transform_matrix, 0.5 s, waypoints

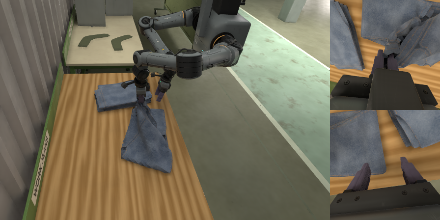R 303 -3 911, 30 9 -95, -5 -99 -11, 70. L 442 172 1029, -8 -19 -98, 6 98 -20, 11. Base. Camera 592 1172 1810, -22 -74 -64, -97 19 12
right matrix: 0.953 -0.047 0.299 0.303 -0.077 -0.993 0.088 -0.003 0.293 -0.106 -0.950 0.911; gripper: 0.070
left matrix: -0.995 0.063 -0.077 0.442 0.077 0.978 -0.193 0.172 0.063 -0.197 -0.978 1.029; gripper: 0.011
base: 0.000 0.000 0.000

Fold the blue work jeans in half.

right matrix: 0.953 -0.047 0.299 0.303 -0.077 -0.993 0.088 -0.003 0.293 -0.107 -0.950 0.911
left matrix: -0.994 0.059 -0.095 0.440 0.078 0.975 -0.209 0.160 0.080 -0.215 -0.973 1.018; gripper: 0.004
